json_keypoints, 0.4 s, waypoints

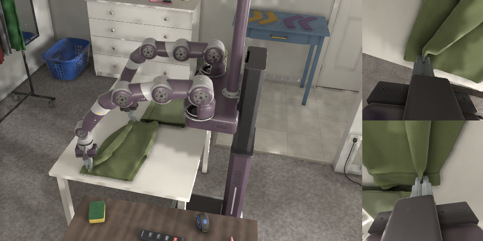R 482 -130 38, -24 -1 -97, 97 5 -24, 4. L 562 293 40, -1 0 -100, -97 -22 1, 4. Base. Camera -110 1465 1264, 16 -79 -59, -98 -22 3
{"right": {"points": [509.8, -128.8, 154.6, 469.8, -130.2, 40.8, 493.3, -129.0, 35.1]}, "left": {"points": [563.5, 294.0, 159.6, 550.5, 290.8, 39.8, 574.0, 296.2, 39.5]}, "base": [0.0, 0.0, 0.000]}

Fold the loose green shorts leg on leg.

{"right": {"points": [509.6, -128.4, 148.4, 466.5, -130.8, 34.9, 503.9, -128.7, 27.1]}, "left": {"points": [566.4, 292.3, 151.1, 548.9, 288.9, 30.9, 585.9, 297.9, 31.3]}, "base": [0.2, 0.0, 0.000]}
